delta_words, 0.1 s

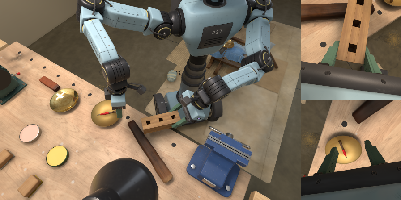R -152 603 349, -14 99 -5, 16 -3 -99, 60. L 64 633 309, -64 75 -14, -22 0 98, 50. Camera 714, -4 84 54, 100 4 0

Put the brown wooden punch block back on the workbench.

R right 42 up 20 near 29 tipaway 3 ccw 2 tipright 15 open 11 L up 1 tipaway 0 close 10
